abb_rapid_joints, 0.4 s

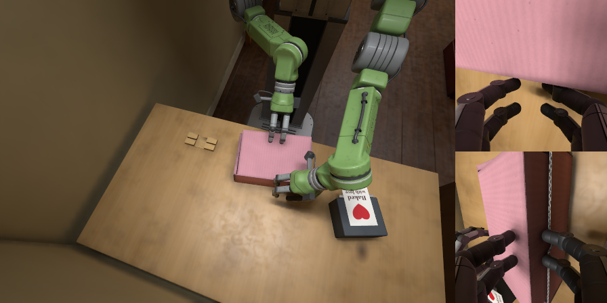R joints -41 -38 45 93 3 -81 -122, 430 -6 901, 60 8 -80, -79 -11 -60, 32, tips 18 -27 146, 18 22 145, -18 22 145, -18 -26 146. L joints -4 15 38 35 54 -100 -49, 598 61 867, 6 -40 -91, -13 90 -41, 26, tips 19 21 146, 18 -21 147, -18 -21 147, -18 21 146. Torso joints 793. Base. Camera 821 -8 1561, -39 -19 -90, -31 95 -6
T_ROB_R: MoveAbsJ [-40.6,-37.7,45.1,92.7,2.8,-81.4,-121.8], vmax, fine, tool0;
T_ROB_R: g_MoveTo 32.3;
T_ROB_R: Set_thumb [18.4,-26.7,145.8];
T_ROB_R: Set_index [18.4,21.6,144.9];
T_ROB_R: Set_middle [-18.4,22.2,145.1];
T_ROB_R: Set_ring [-18.4,-26.3,146.3];
T_ROB_L: MoveAbsJ [-4.1,14.9,38.0,35.1,54.5,-100.1,-48.5], vmax, fine, tool0;
T_ROB_L: g_MoveTo 25.6;
T_ROB_L: Set_thumb [18.6,20.6,146.2];
T_ROB_L: Set_index [18.4,-21.0,146.6];
T_ROB_L: Set_middle [-18.4,-20.9,146.6];
T_ROB_L: Set_ring [-18.4,21.0,146.4];
Set_torso [792.8];
Set_base [0.0,0.0,0.0];

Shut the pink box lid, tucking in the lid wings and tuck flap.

T_ROB_R: MoveAbsJ [-41.2,-37.7,44.7,92.5,2.3,-81.0,-121.2], vmax, fine, tool0;
T_ROB_R: g_MoveTo 34.4;
T_ROB_R: Set_thumb [18.4,-27.8,145.8];
T_ROB_R: Set_index [18.4,22.5,145.7];
T_ROB_R: Set_middle [-18.4,24.0,144.6];
T_ROB_R: Set_ring [-18.4,-27.7,146.3];
T_ROB_L: MoveAbsJ [-2.6,8.8,43.4,39.8,54.3,-99.3,-43.1], vmax, fine, tool0;
T_ROB_L: g_MoveTo 29.5;
T_ROB_L: Set_thumb [18.6,22.6,146.2];
T_ROB_L: Set_index [18.4,-23.0,146.6];
T_ROB_L: Set_middle [-18.4,-22.9,146.6];
T_ROB_L: Set_ring [-18.4,23.0,146.4];
Set_base [-0.1,0.0,0.0];
